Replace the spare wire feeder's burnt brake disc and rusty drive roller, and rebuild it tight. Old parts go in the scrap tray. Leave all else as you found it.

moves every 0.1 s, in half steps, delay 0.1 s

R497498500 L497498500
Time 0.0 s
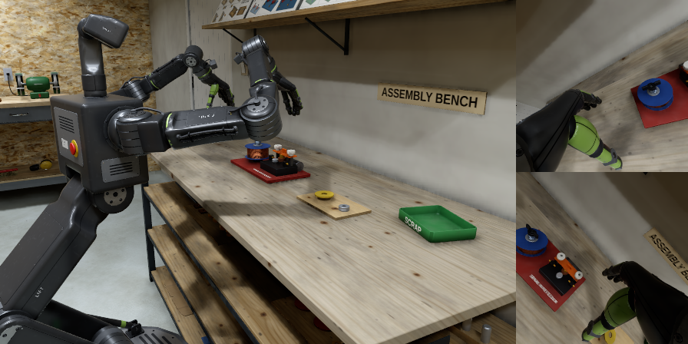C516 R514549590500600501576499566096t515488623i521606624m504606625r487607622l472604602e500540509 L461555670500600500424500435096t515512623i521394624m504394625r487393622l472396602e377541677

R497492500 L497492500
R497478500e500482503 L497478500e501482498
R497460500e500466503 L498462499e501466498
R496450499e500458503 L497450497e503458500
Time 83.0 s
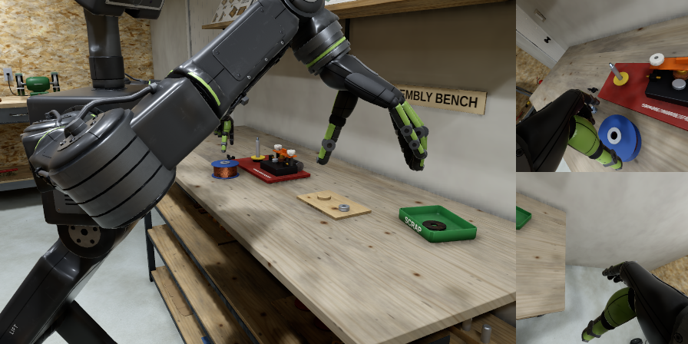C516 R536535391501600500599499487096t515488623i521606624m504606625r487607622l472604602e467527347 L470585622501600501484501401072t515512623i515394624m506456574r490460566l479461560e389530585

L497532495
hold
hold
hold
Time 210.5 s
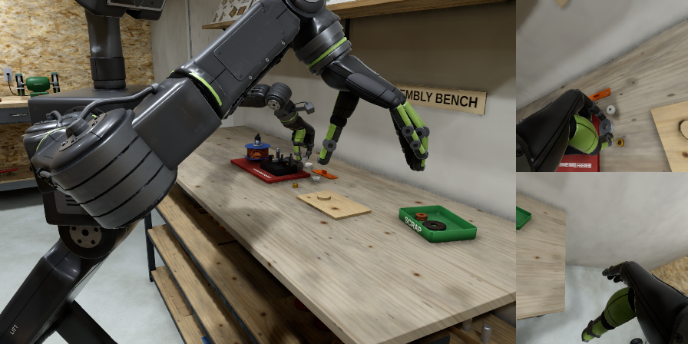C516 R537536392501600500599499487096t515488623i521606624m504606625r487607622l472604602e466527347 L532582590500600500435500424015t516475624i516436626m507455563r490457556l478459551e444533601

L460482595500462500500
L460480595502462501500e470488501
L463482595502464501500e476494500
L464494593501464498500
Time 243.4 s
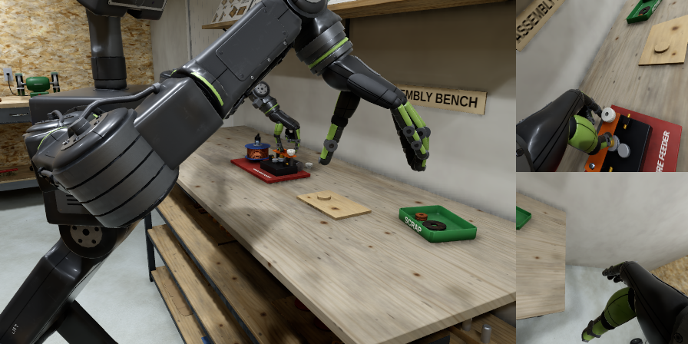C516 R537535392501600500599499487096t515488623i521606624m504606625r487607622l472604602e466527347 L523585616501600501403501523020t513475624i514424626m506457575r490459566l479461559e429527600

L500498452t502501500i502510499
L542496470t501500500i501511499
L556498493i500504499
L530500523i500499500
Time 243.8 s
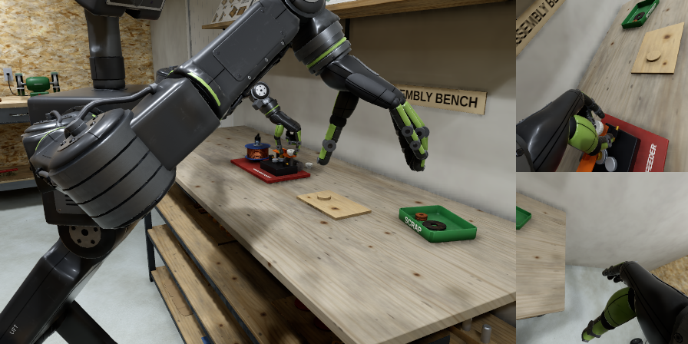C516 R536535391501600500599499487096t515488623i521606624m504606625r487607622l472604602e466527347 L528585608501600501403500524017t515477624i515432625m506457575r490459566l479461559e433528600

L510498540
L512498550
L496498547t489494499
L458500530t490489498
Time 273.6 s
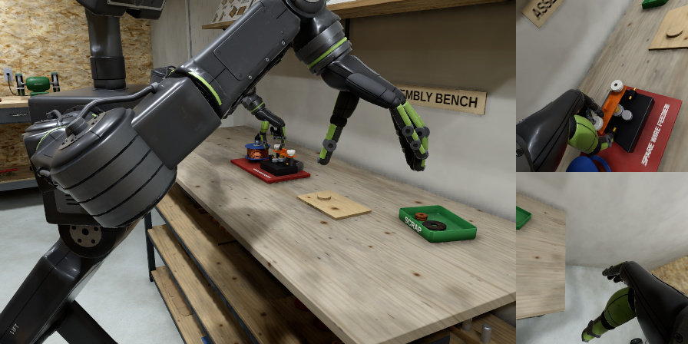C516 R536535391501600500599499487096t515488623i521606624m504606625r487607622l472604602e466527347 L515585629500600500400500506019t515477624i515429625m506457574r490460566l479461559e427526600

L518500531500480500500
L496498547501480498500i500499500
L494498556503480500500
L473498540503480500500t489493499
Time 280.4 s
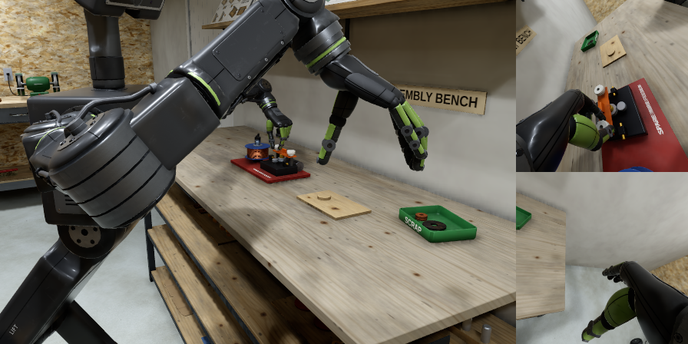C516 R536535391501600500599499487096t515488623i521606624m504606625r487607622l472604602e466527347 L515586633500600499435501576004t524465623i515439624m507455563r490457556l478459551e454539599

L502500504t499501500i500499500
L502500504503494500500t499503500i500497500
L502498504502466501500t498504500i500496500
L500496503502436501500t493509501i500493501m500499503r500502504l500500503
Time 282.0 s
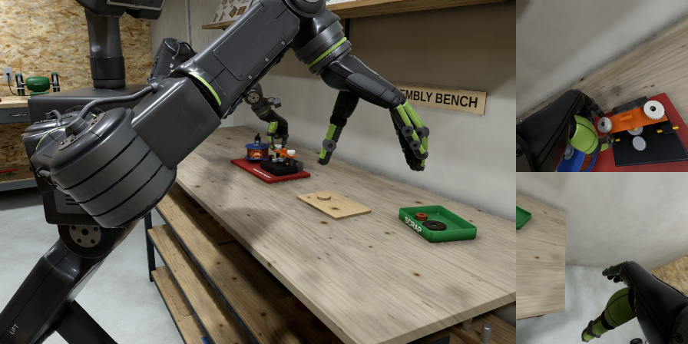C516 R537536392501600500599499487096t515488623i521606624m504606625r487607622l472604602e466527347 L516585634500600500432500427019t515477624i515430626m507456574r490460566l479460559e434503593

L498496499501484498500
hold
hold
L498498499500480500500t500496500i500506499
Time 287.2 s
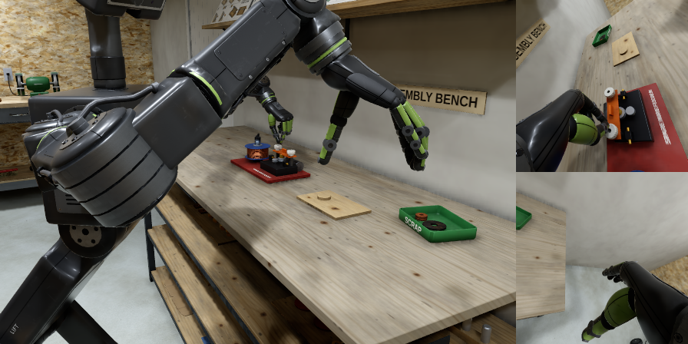C516 R537536392501600500599499487096t515488623i521606624m504606625r487607622l472604602e466527347 L517580633501600499425501566000t517453621i517445624m506456570r491460563l479460557e448536600

Lm500500497r500500497l501499498
L497498500500486500500t504475484i506529483m500500498l500500498
L497498500500454500500t501491493i503515492m500500501r500500501l501500500
L494496500500428500500t499515500i500494500m500499503r500500504l501502503
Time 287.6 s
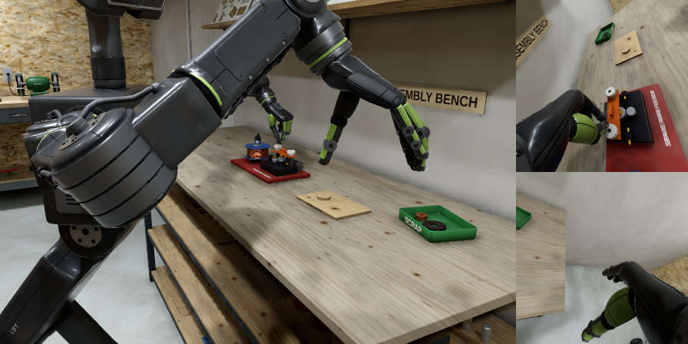C516 R537536392500600500599500487096t515488623i521606624m504606625r487607622l472604602e466527347 L517580633501600500416501555000t517453621i517445624m507456568r491460561l479460555e442534601

L492496501500418500500t498526502i498482502m500499504l500501504
L493498499500414500500t498524503m500500502r499499503l500501504
L496498499501416498500t499514502m500500502r499500502l500500502
L497498500501420498500m500500502l500500501
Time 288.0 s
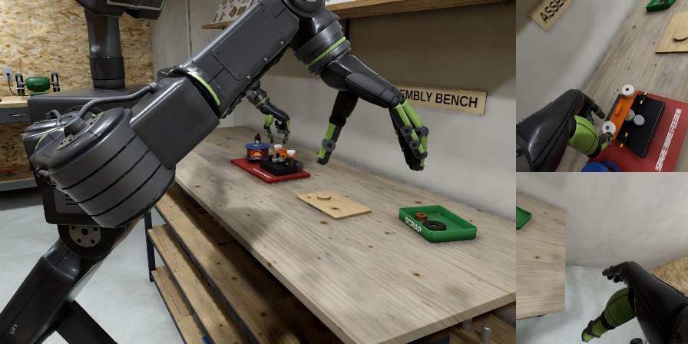C516 R536535391501600500599499487096t515488623i521606624m504606625r487607622l472604602e466527347 L516580633500600500400500496021t515478623i515428626m507456572r490459565l479461559e426523599

L499496502500426500500t500500501
L497496500500432500500m500501501
L498496499501432498500m500501501e516440482
L498496499500432497500t500499500
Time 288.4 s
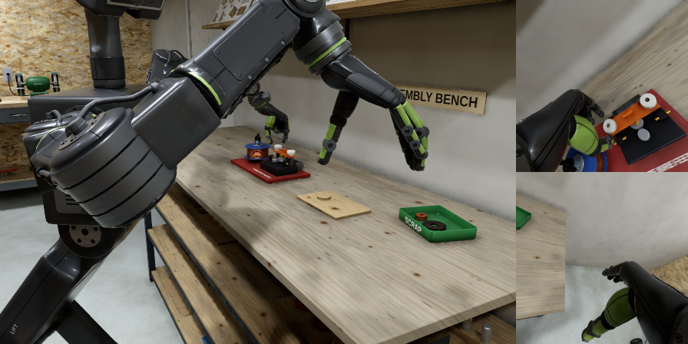C516 R537536392501600500599499487096t515488623i521606624m504606625r487607622l472604602e466527347 L515580634499600501416500446022t515478624i515427626m507457574r490460566l479461560e426510595

L499498502498430499500
L497498503500424500500
L499500502501428498500
L498510499501456498500
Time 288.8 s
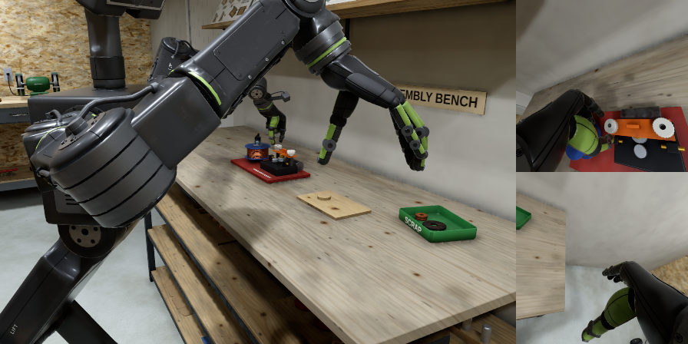C516 R537536392501600500599499487096t515488623i521606624m504606625r487607622l472604602e466527347 L515581634499600500449500414021t515478624i515427626m507457574r490460566l479461560e432504593

L498520499t500499500
L496520499
L496514499
hold
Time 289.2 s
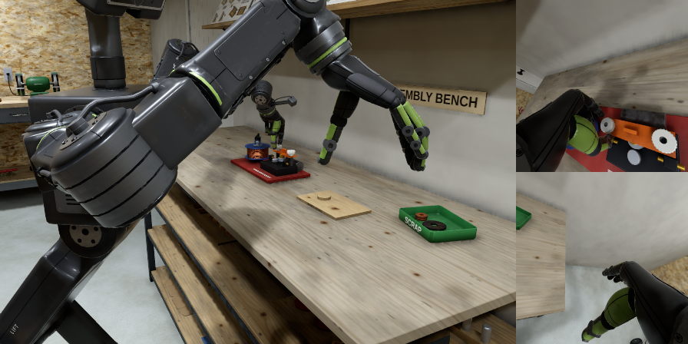C516 R537536392501600500599499487096t515488623i521606624m504606625r487607622l472604602e466527347 L515585635500600500461500408020t515477624i515427626m507457574r490460566l479461560e436506594

hold
hold
L503498497t500497500i500506500
L505500494
L505500494t500497500i500506500
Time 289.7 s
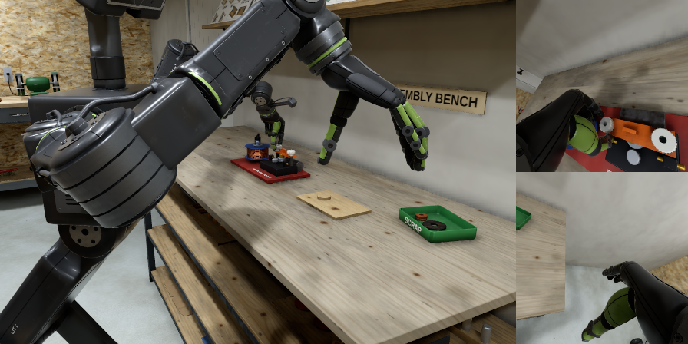C516 R537536392501600500599499487096t515488623i521606624m504606625r487607622l472604602e466527347 L515585634500600500460500408017t515476624i515430626m507457574r490460566l479461560e437506595

L501498496499502502500t500497500i501506500
Li501506500
Lt500497501i500502500
Lt501488497i502517495m500500499r500500499l500500499
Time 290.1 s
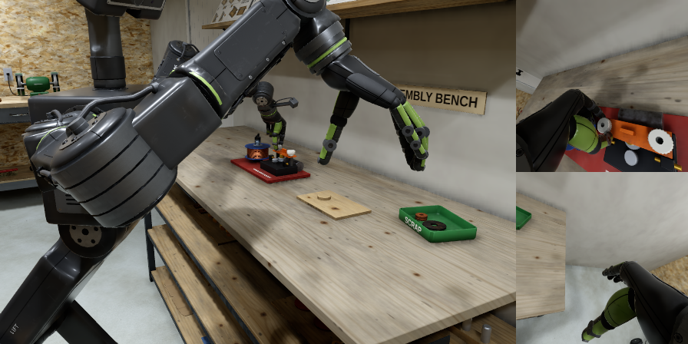C516 R537536392501600500599499487096t515488623i521606624m504606625r487607622l472604602e466527347 L516586634499600500460500408013t515473625i515433627m507457574r490460566l479461560e437507595

Lt502474491i505531487m500500497r500500497l501500497
Lt504464483i508541478
Lm500500497r500500497l501499497
Lt503464483i508540479m500500497r500500497l501500497
Li508540479m500500497l500500498
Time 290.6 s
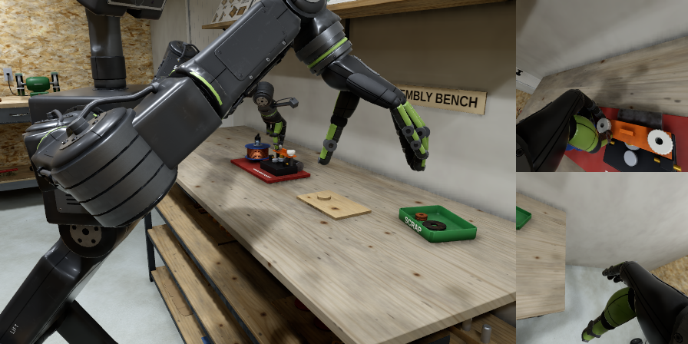C516 R537536392501600500599499487096t515488623i521606624m504606625r487607622l472604602e466527347 L516586634499600500460500408010t516470624i515436626m507457570r490460561l479460556e437507595

L497496497500502500500i508541479m500500497r500499497l500500498
L496496499500520500500
L496496499498540499500m500500497r500499497l500499498
L496496499498550499500t501468486i508539481m500500497l500499498
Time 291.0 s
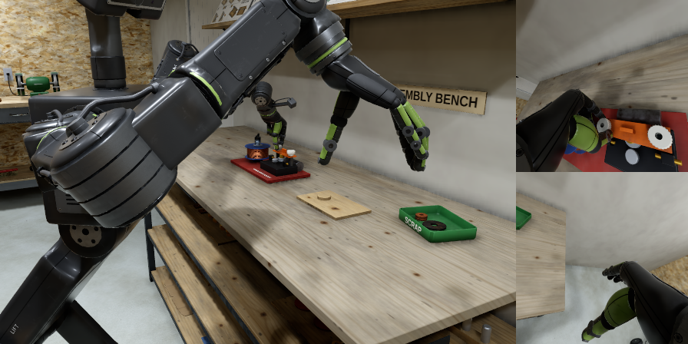C516 R537536391501600500599499487096t515488623i521606624m504606625r487607622l472604602e466527347 L516586634499600500447499415009t519470624i515435626m507456567r490459558l479460553e435506594

L497496497501552498500t499465484i508542478m500500497r500499498
L498496496501552498500i509542478m500499498l500499499
L501496496500550500500m500499498r500499499l500499499
L500496497500492500500t495466484r500499499e506498500
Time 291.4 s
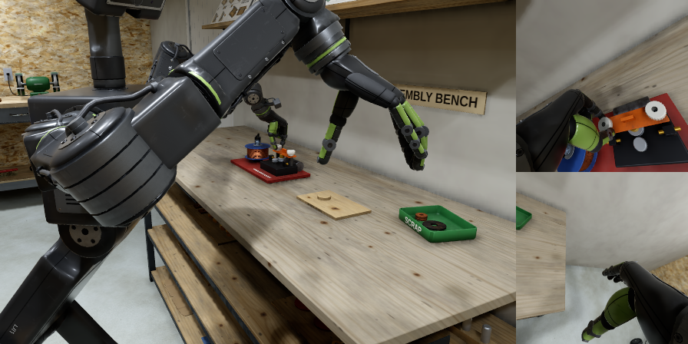C516 R537535392501600500599499488096t515488623i521606624m504606625r487607622l472604602e466527347 L516586634500600500420500440009t523469624i515435626m507456563r490458556l478459551e429508595

hold
hold
Lt495466484
hold
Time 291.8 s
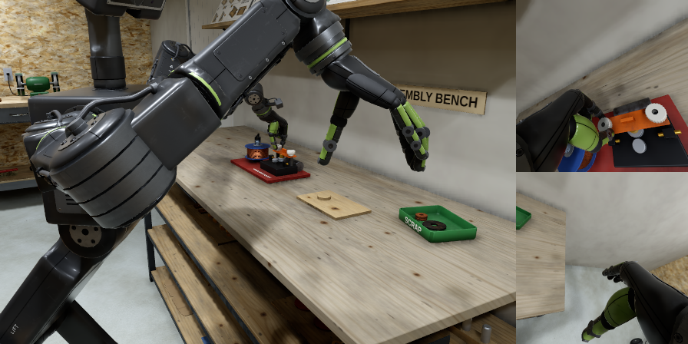C516 R537536391501600500599499487096t515488623i521606624m504606625r487607622l472604602e466527347 L516586634500600500428500431010t521470624i515435626m507455563r490458556l478458551e431507594

Lt496473489i506534485
Lt498491498i502512497
L498494496t500501500i500499500
Lt500502500i500497500
L497490497t500504500i500495500
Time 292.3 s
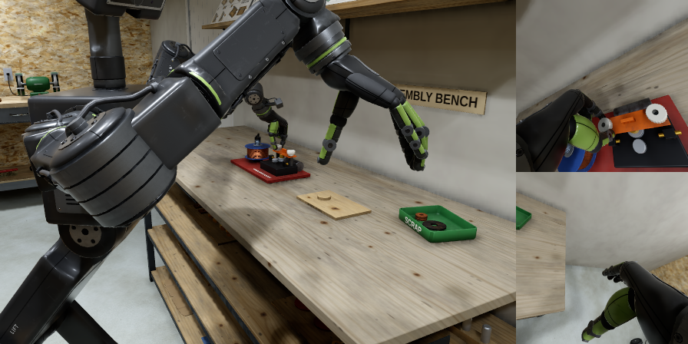C516 R537536392501600500599499487096t515488623i521606624m504606625r487607622l472604602e466527347 L516585634500600500428500431013t521472624i515433627m507455563r490458556l478458551e431506594

L497468497t497516500i500485499m500499503r500500503l501502502
L494442498t496526500i501474498m500502507r500501504l501503503
L484420491t496524500i501477499m499502508r500502507l501502505
L471410485t497514500i500488500m499501507r500500504
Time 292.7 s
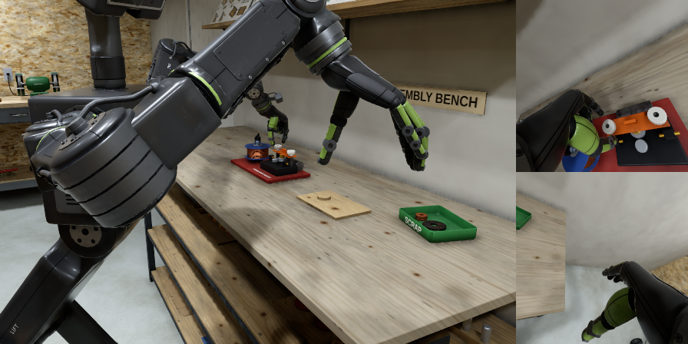C516 R537536392501600500599499487096t515488623i521606624m504606625r487607622l472604602e466527347 L515577634500600500428500431043t518492625i515412625m507457568r490458559l479461554e427503592

L456418478r500500504l500500503
L444432473i500501500m500499503
L450450475l500500502
L463466481r500500502
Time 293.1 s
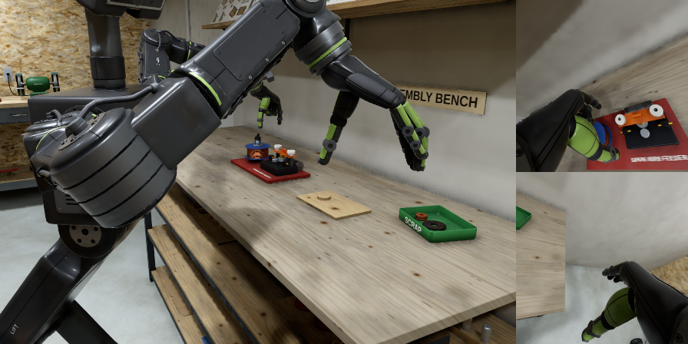C516 R537536391501600500599499487096t515488623i521606624m504606625r487607622l472604602e466527347 L506561629500600501428501431055t516501625i515406626m506456574r490459564l479461557e416496586

L481484489l500500502
L493494496r500501501
hold
hold
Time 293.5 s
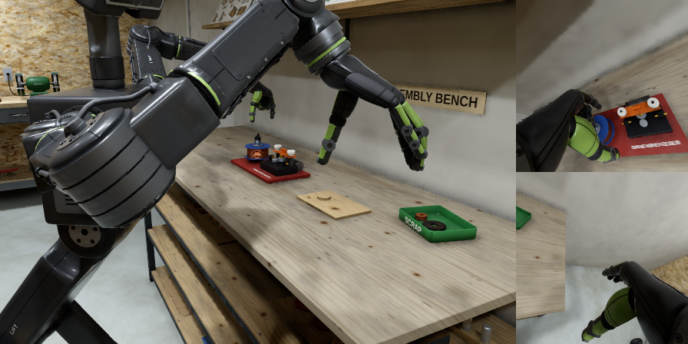C516 R537536392501600500599499487096t515488623i521606624m504606625r487607622l472604602e466527347 L502558627500600500427500431055t515501625i515406625m506456574r490459566l478461560e413495584

L500498497
hold
hold
hold
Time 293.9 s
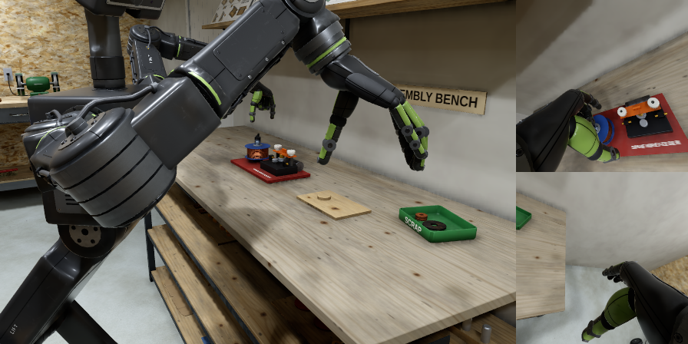C516 R537536392501600500599499487096t515488623i521606624m504606625r487607622l472604602e466527347 L502558627500600500427500431055t515501625i515406625m506456574r490460566l478461560e413495584

hold
hold
hold
hold
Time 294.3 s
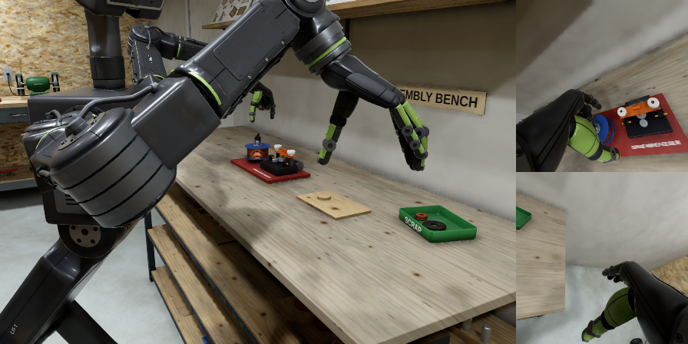C516 R537536392501600500599499487096t515488623i521606624m504606625r487607622l472604602e466527347 L502558627500600500427500431055t515501625i515406625m506456574r490460566l478461560e413495584

done
